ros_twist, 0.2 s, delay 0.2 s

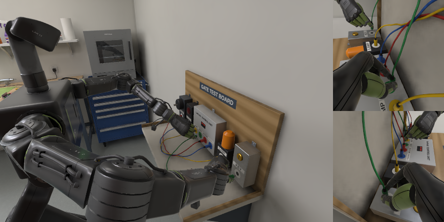R 614 -273 68, 76 0 -65, 0 100 -1, 2, tips 15 34 124, 16 58 125, 6 45 62, -10 43 56, -22 41 51. L 617 25 69, 76 0 -65, 0 100 1, 1, tips 20 -36 124, 16 -58 126, 6 -45 63, -10 -43 56, -22 -42 51. Base. Camera 250 -684 585, 28 86 -42, 94 -33 -4

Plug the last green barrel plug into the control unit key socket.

right_twist: {linear: {x: -0.002, y: 0.000, z: 0.001}, angular: {x: 0.00, y: 0.00, z: 0.00}}
right_gripper: {position: 0.000}
right_thumb: {thumb_x: 0.000, thumb_y: 0.000, thumb_z: 0.000}
right_index: {index_x: 0.000, index_y: 0.000, index_z: 0.000}
right_middle: {middle_x: 0.000, middle_y: 0.000, middle_z: 0.000}
right_ring: {ring_x: 0.000, ring_y: 0.000, ring_z: 0.000}
right_little: {little_x: 0.000, little_y: 0.000, little_z: 0.000}
left_twist: {linear: {x: -0.002, y: 0.000, z: 0.001}, angular: {x: 0.00, y: 0.00, z: 0.00}}
left_gripper: {position: 0.000}
left_thumb: {thumb_x: -0.007, thumb_y: 0.020, thumb_z: 0.005}
left_index: {index_x: -0.005, index_y: -0.016, index_z: 0.005}
left_middle: {middle_x: 0.000, middle_y: 0.000, middle_z: 0.000}
left_ring: {ring_x: 0.000, ring_y: 0.000, ring_z: 0.000}
left_little: {little_x: 0.000, little_y: 0.000, little_z: 0.000}
cmd_vel: {linear: {x: 0.000, y: 0.000}, angular: {z: 0.00}}
